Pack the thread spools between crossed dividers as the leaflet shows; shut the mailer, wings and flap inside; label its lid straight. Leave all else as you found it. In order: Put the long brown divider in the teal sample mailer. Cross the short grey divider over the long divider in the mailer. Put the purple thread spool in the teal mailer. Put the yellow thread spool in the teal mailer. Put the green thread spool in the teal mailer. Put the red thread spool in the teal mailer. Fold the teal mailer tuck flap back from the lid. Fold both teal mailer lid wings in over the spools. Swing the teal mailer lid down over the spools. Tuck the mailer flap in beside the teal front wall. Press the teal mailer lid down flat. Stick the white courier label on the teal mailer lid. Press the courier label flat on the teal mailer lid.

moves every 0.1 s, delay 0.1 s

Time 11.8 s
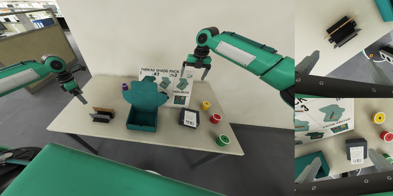C546 R569586373500600500597500476110e622546297 L409608349514599497554490417110e348558275 E514546

Re497501502 L514525511503521502500e508507523
Re497501502 L514521511503520503500e509504523
L512520509503520504500e508504523
L510516509503519504500e508502520
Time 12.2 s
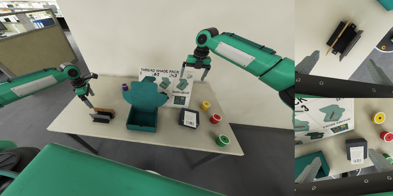C546 R569587373500600500597500476110e622547297 L414620354510599497525495403110e351561284 E514546

L508514508503517504500e508499519
L506512507502515504500e507498516
L504509506502513503500e507497515
L503506504501510503500e506497512
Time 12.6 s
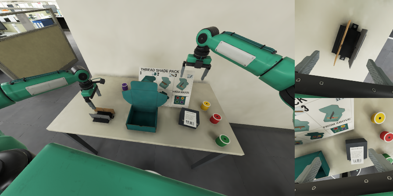C546 R569587373500600500597500476110e622547297 L417626358504600499500499400110e354559290 E514546

L502504503501508503500e504496510
L502503502501506502500
L502501501501503501500
hold
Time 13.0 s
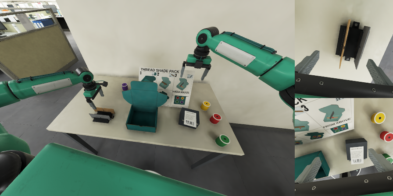C546 R569587373500600500597500476110e622547297 L418628360500600500489500401110e355558293 E514546

hold
hold
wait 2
L501497498
hold
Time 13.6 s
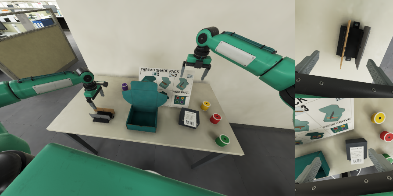C546 R569587373500600500597500476110e622547297 L418628360500600500489500401110e355558293 E514546

L501498498
hold
hold
L500508498500501500460
L500517497500501500460
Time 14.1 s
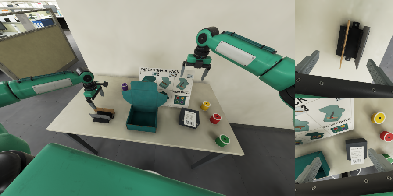C546 R569587373500600500597500476110e622547297 L418628360500600500489500401110e355558292 E514546

L501522497500500500460
L501520498500500500460
L501515498
L501509498
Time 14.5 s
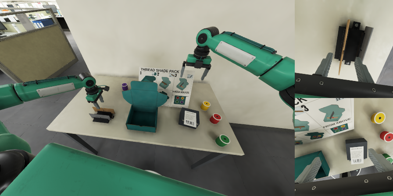C546 R569587373500600500597500476110e622547297 L418637359500600499488499401041e356560293 E514546

L501504498
hold
hold
L501506500
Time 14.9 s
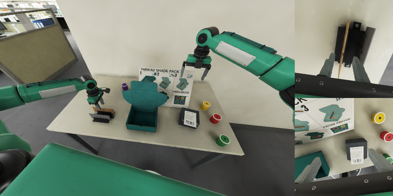C546 R569587373500600500597500476110e622547297 L418639359500600499488500401040e356561294 E514546

L502515501
L501519500
L501518499
L501513499501500500500
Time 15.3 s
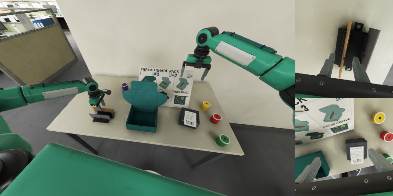C546 R569587373500600500597500476110e622547297 L418646360500600499488499401040e357563296 E514546

L501508499
hold
L500500499
L500499499500500500460
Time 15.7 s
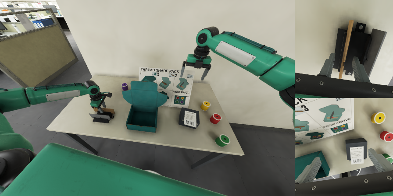C546 R569587373500600500597500476110e622547297 L419649360500600500488500401040e357563296 E514546

hold
hold
hold
hold
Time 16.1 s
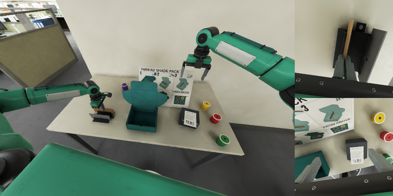C546 R569587373500600500597500476110e622547297 L418650360500600500488500401002e357563296 E514546

hold
L501488499
L501476499
L501466498
L503461498e498490498
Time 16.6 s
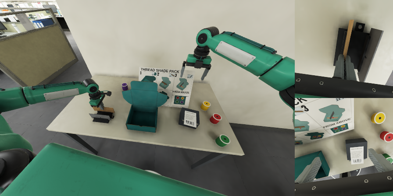C546 R569587373500600500597500476110e622547297 L419643360500600500488500401002e356561294 E514546

L512462495e501489503
L524467490e505493509
L537479485
L545492482
